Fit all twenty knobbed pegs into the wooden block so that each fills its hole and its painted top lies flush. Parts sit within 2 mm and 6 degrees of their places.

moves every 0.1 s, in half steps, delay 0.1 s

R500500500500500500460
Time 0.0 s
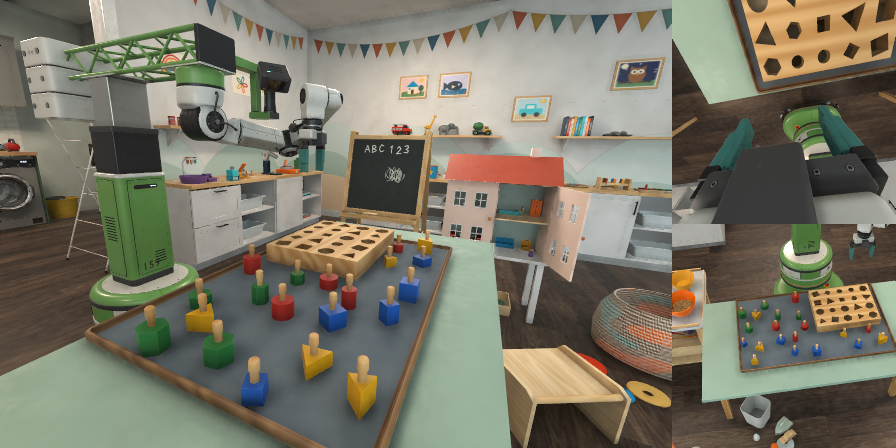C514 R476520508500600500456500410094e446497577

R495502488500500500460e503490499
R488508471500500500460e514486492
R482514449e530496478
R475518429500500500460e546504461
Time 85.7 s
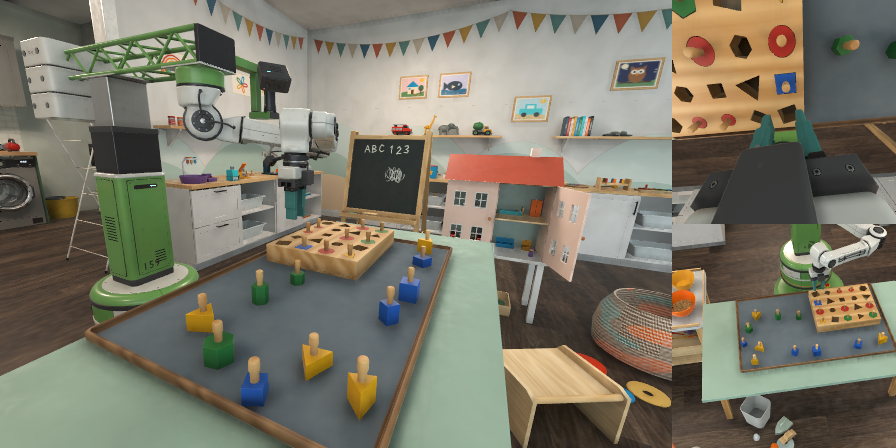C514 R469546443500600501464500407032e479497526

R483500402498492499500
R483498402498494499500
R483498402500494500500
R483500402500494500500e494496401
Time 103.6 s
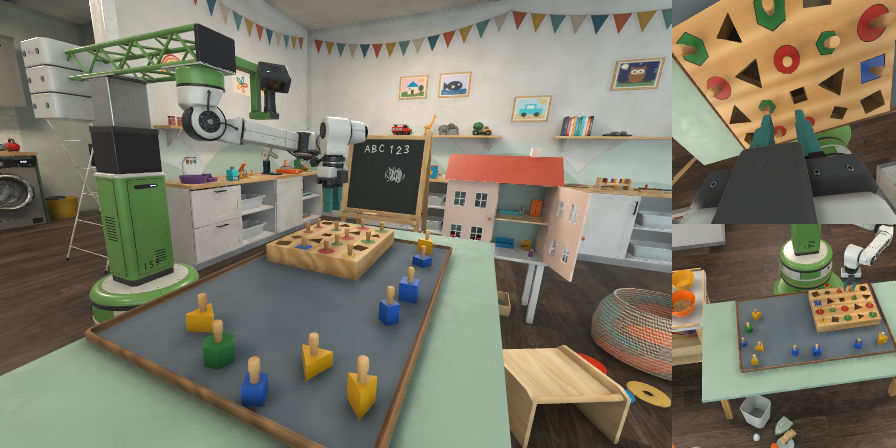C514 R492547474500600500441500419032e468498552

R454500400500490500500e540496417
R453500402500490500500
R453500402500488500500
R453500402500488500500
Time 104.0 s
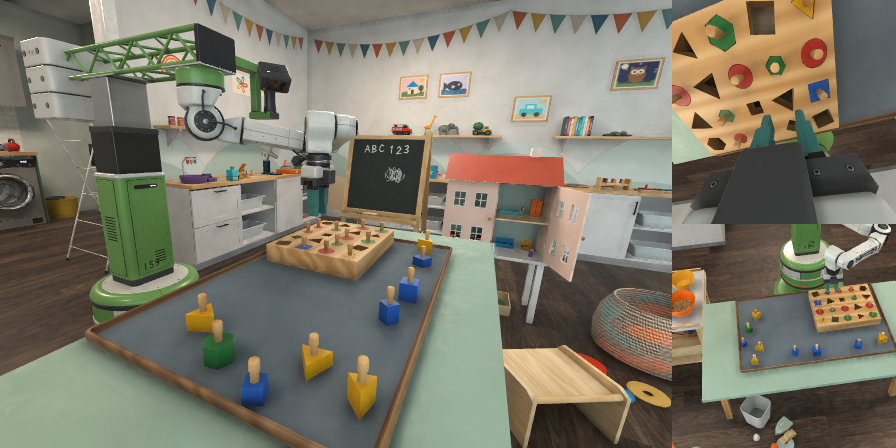C514 R482546453500600500449500414032e476498534

R453500402499488502500e521500402
R454500400497490501500e516496404
R456500401498490499500
R455500403500488500500
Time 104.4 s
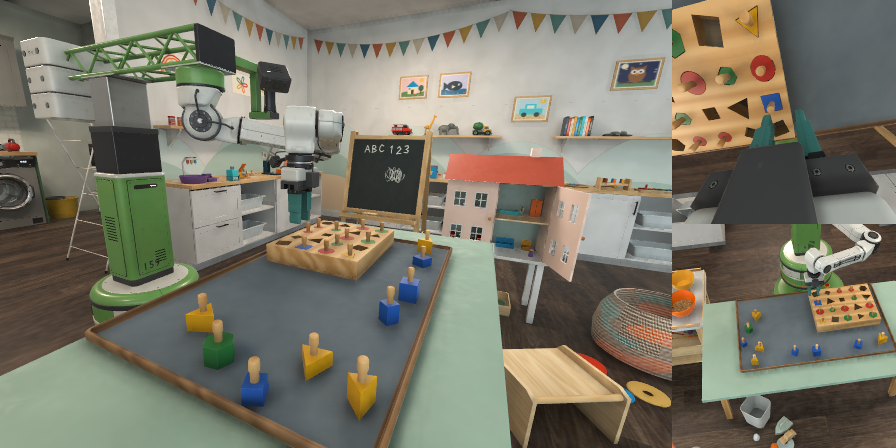C514 R472546432500600500456500410032e481498513

R453498402500488500500
R453498402498490499500e491494395
R453500402498490499500e486488399
R455500403500488500500
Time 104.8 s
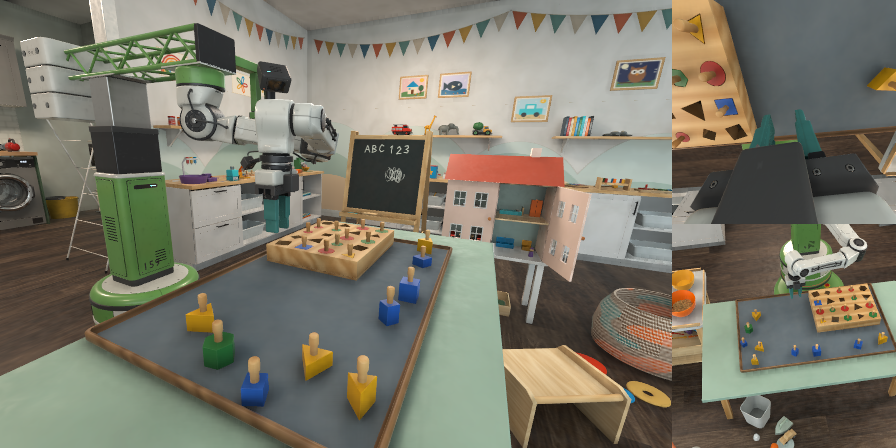C514 R462546410500600500464500407032e480498490

R456498401500488500500
R454498400498490499500
R453500402498490499500e460492406
R454502404498488499500e455488407
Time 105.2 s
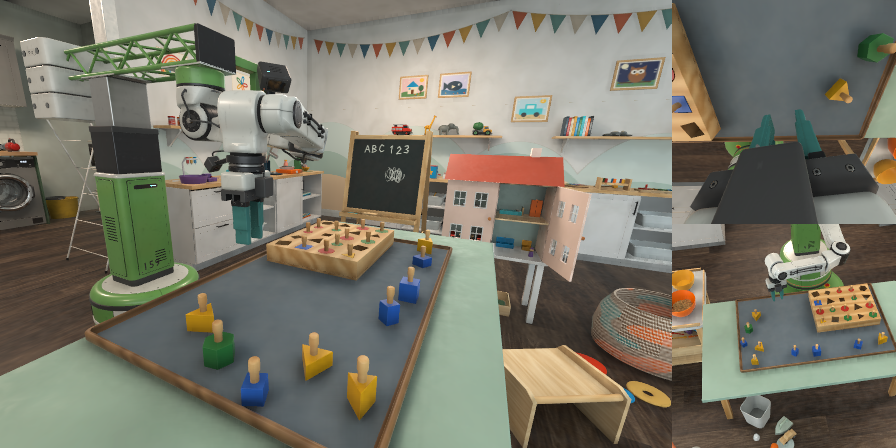C514 R452546389500600501472501404032e474497468

R457506411498488499500e454490418
R463512421500490500500
R473518440500490500500
R484522459498490499500
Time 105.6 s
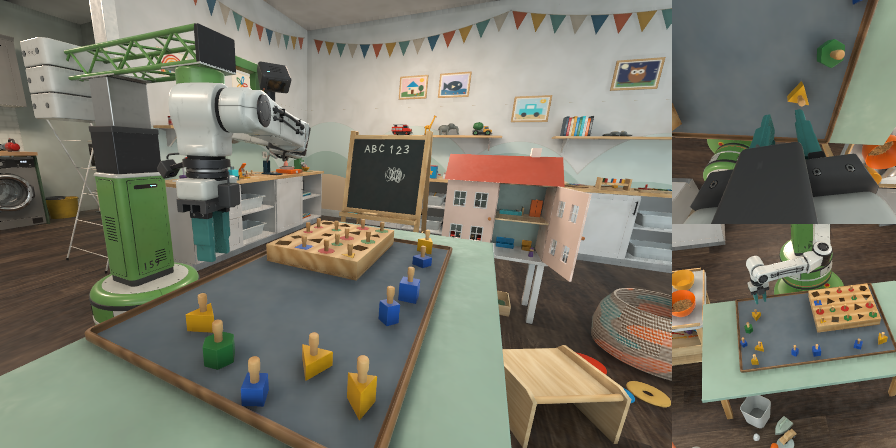C514 R443547370500600501480501402032e463495449

R493520480498490499500
R498514492
R498508499497498501500
hold
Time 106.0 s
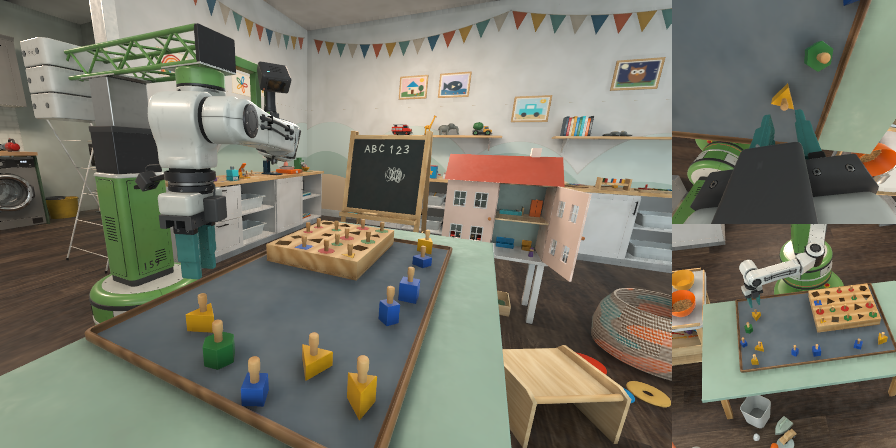C514 R440552364500600501487501401032e459497444

hold
hold
hold
R500514500
R500528500
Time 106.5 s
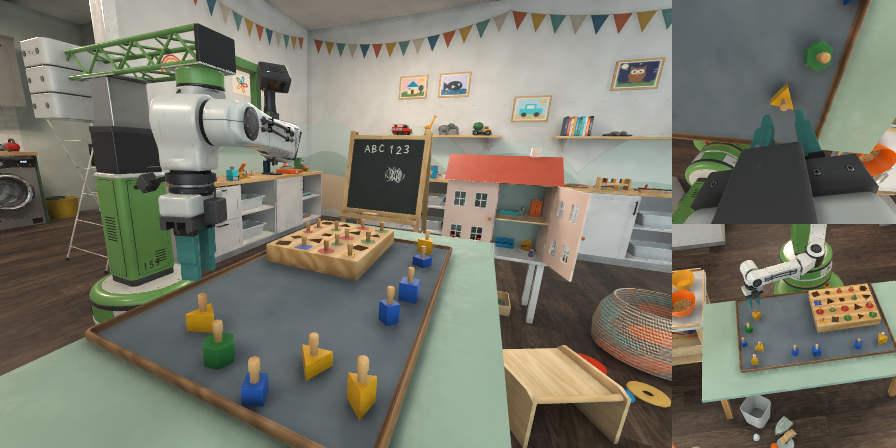C514 R440552364500600500487500401032e459497445

R502534501
R502534501
R501534503502498501500
R500532500501498498484
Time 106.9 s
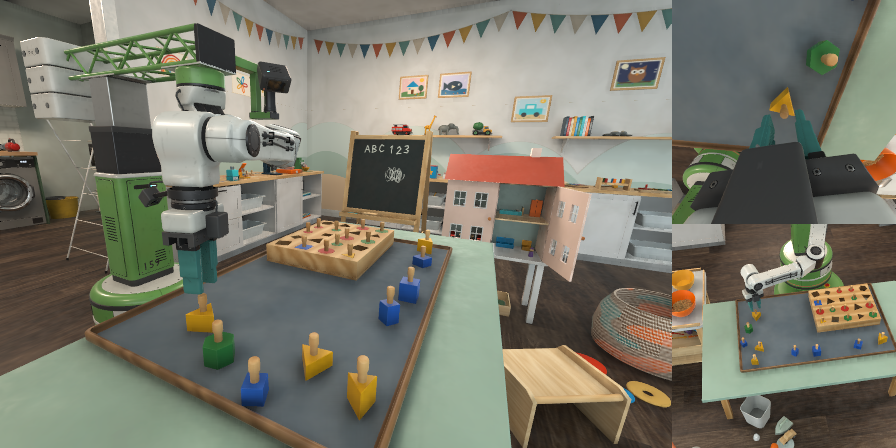C514 R440559364500600500487500401032e459501445

R500526500
R499518502500500500500
R500508500
R500502500
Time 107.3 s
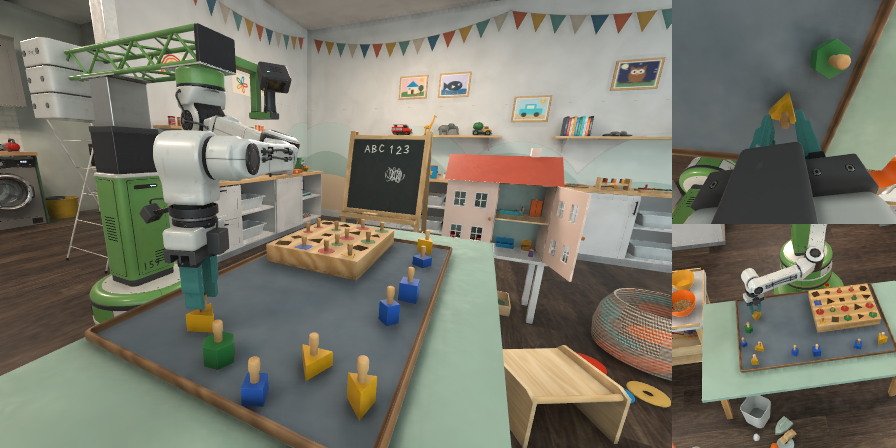C514 R440565364500600500488500401028e458504445

hold
R500498500500500500484
hold
hold
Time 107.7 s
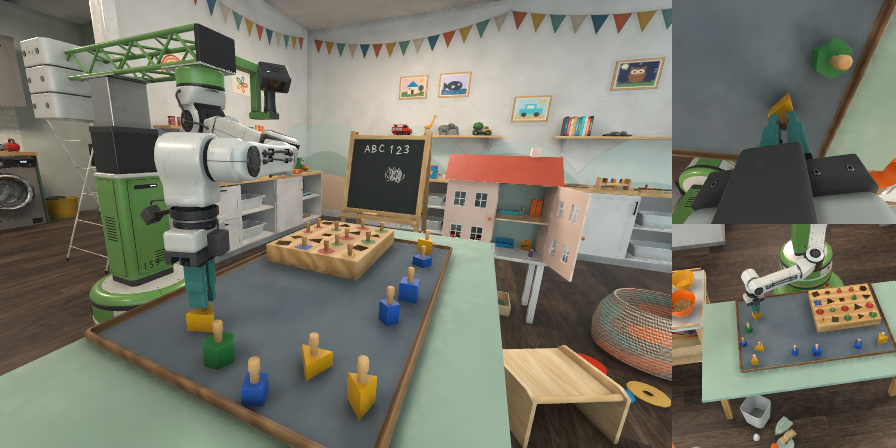C514 R440565364500600500488500401013e458504445

hold
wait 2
R500482500e504482500
R500462500
R500438500
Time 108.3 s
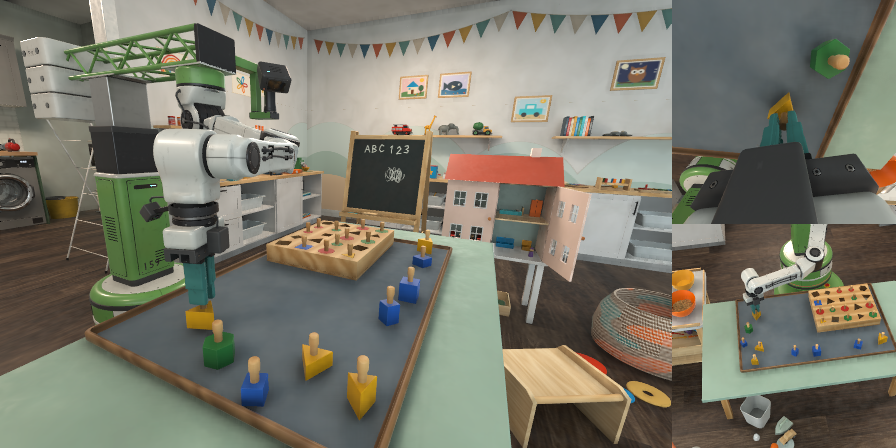C514 R440562364500600500488500401012e458503445

R502426505
R514416524500504500500
R529422548500508500500
R543446571500512500500e551474566
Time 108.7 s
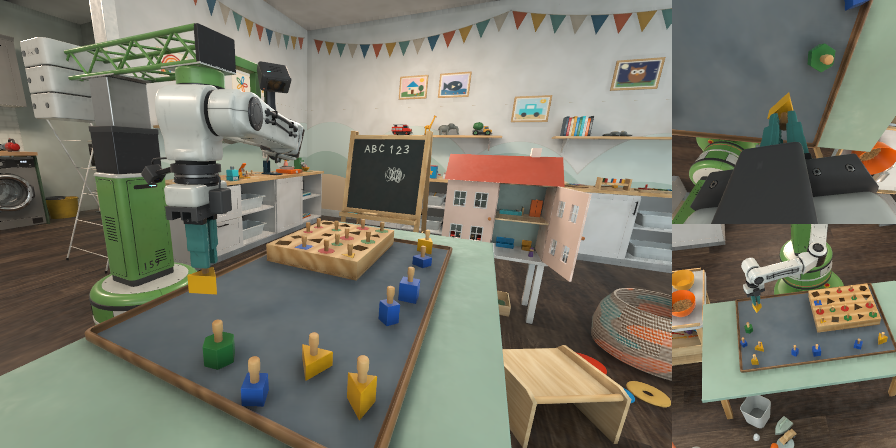C514 R443546368500600500486500401012e461496446

R553474586502514501500e554486582
R559492593502514501500
R559498596502516501500
R558500595502516501500
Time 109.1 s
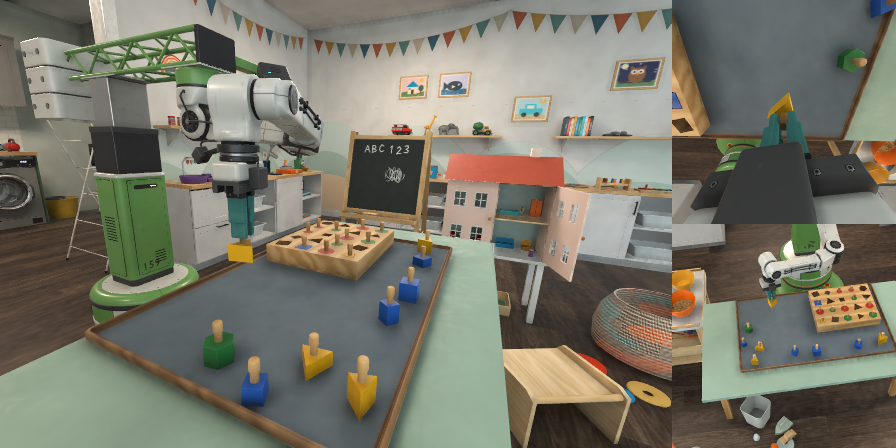C514 R454541386500600500476500403012e472493463

R558500595502516501500e532502597
R558500595500516500500e526498598
R559500593500516500500
R559500593502516501500
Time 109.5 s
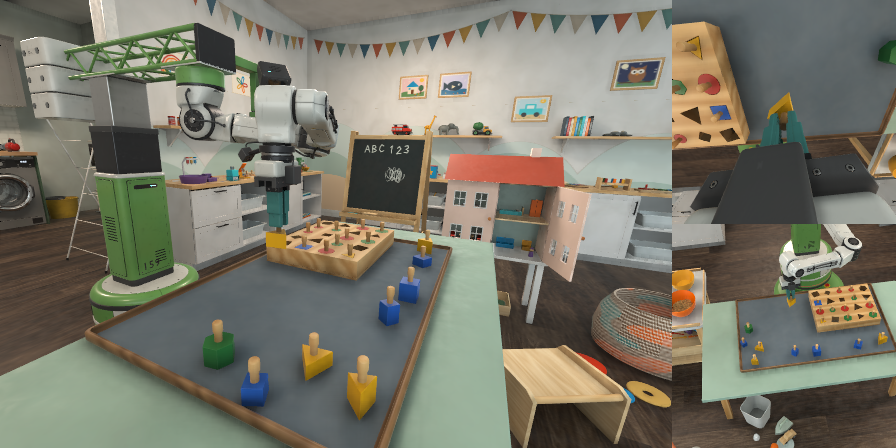C514 R467541406500600500464500407012e479494484

R559498593502516501500
R558498595500516500500e503498599
R558500595501516498500e498496597
R560498594501514498500e492498594
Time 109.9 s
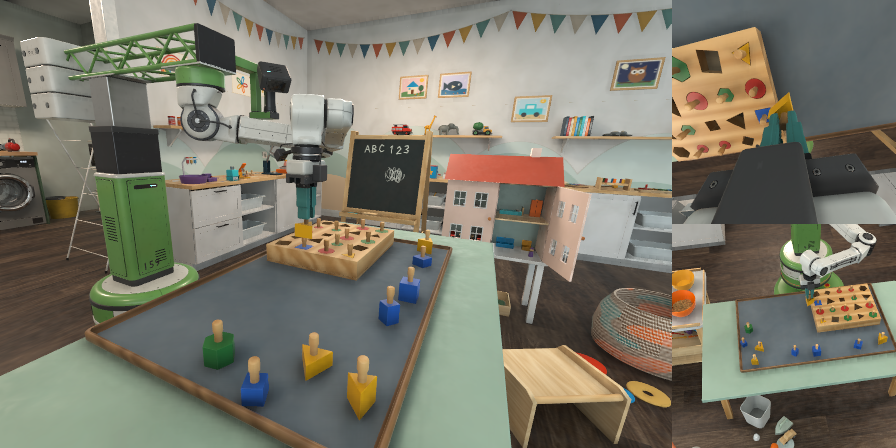C514 R480541427500600500453500412012e481495506

R559500593500514500500e488494589
R558500595500516500500
R559498593502516501500
R559498593502516501500
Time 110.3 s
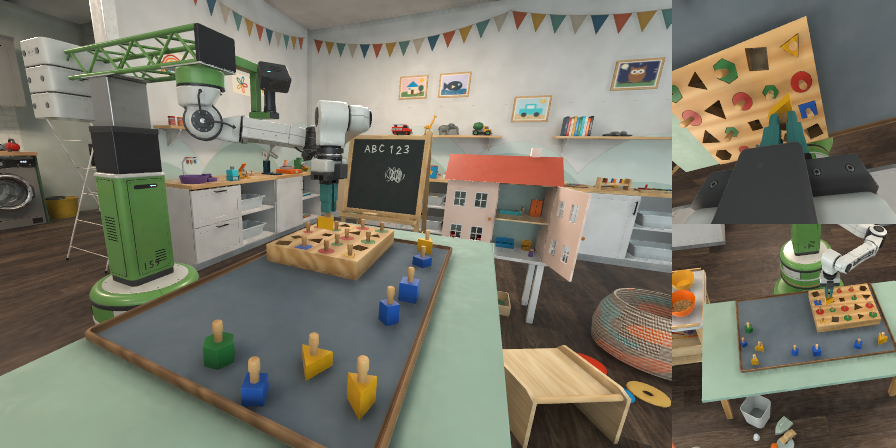C514 R493541447500600500443500418012e479495526

R559500593501516498500
R558504595501516498500e473492570
R558508591500514500500
R548520576500512500500
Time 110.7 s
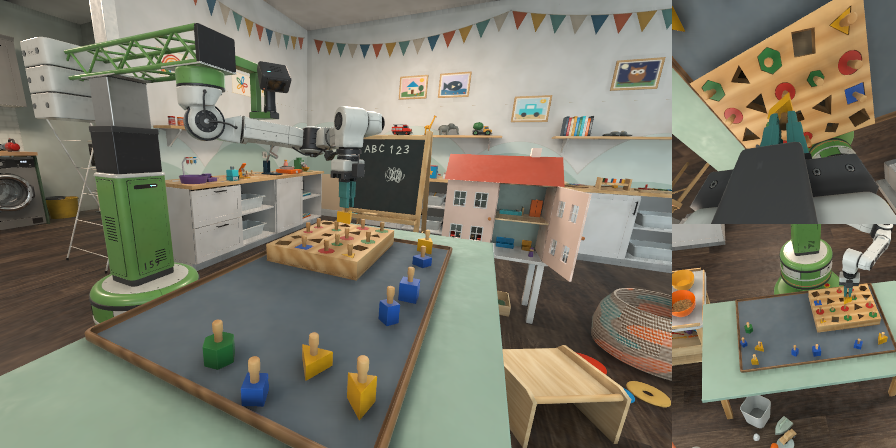C514 R505542467500600500434500425012e474494541

R534534555500510500500
R518536530
R507530513
R501522503
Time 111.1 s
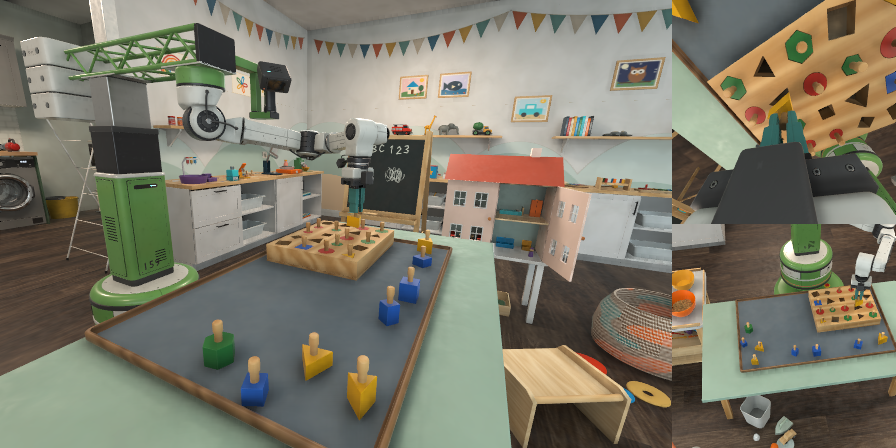C514 R512548477500600500430500429012e470497548

R500512500
hold
hold
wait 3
R500500500
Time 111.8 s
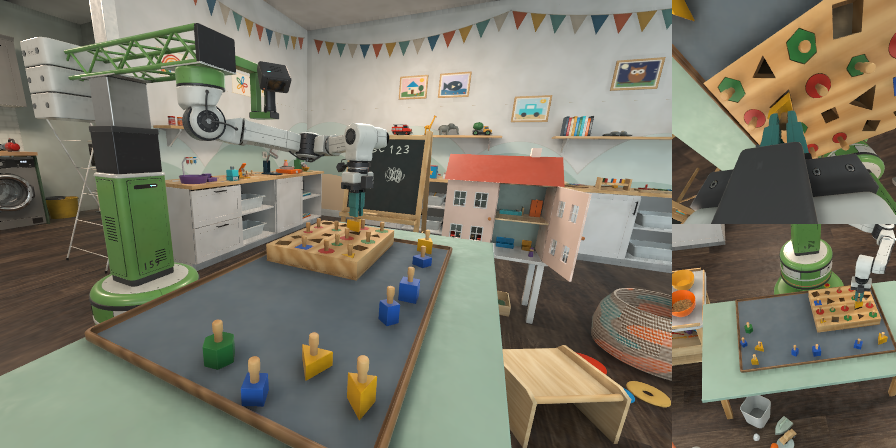C514 R512551478500600500430500429012e470499548

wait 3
R500502500
R498506499
R498512499
R500518500e499502502
R500524500
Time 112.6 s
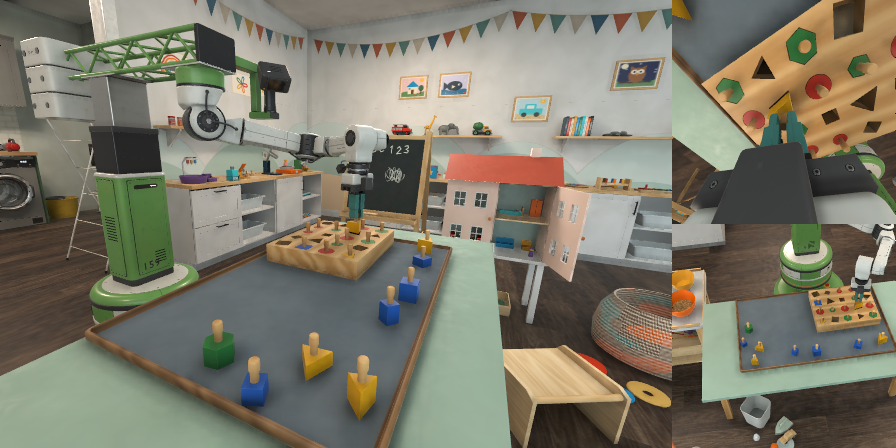C514 R512552477500600500430500429012e470500548

R500526500
R500526500
R500524500
R500520500
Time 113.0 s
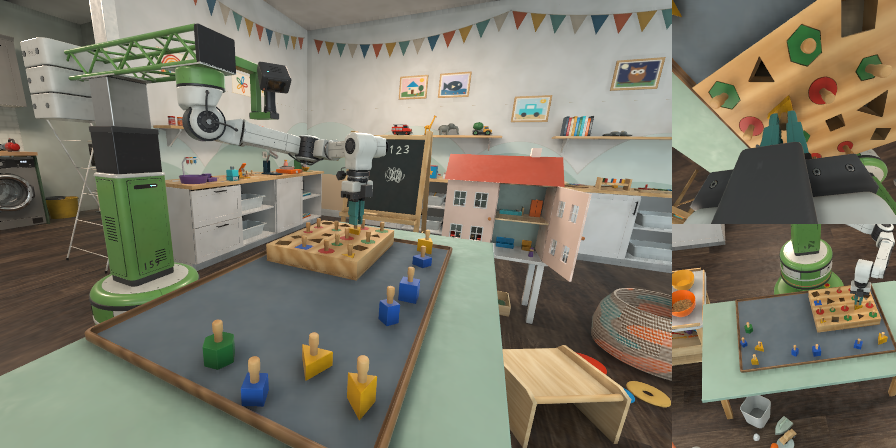C514 R512558477500600500430500429012e469502548

R500514500
R500508500
hold
hold
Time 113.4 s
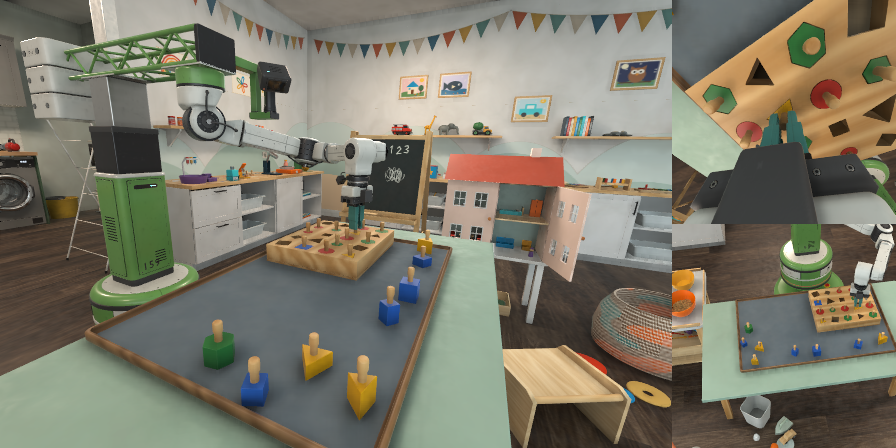C514 R512561477500600500430500429012e469504548

R499502502500500500510
hold
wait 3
R498500499
hold
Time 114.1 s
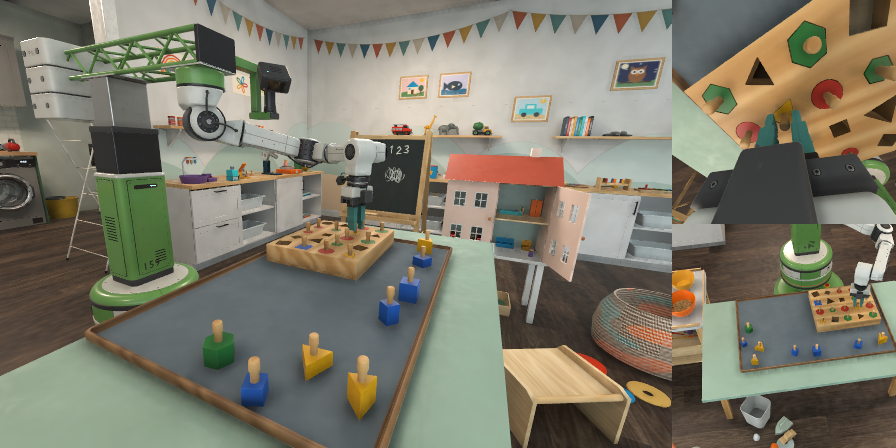C514 R512561478500600500430500429022e469504548

hold
hold
R500482500500500500510
R500462500
R496444491
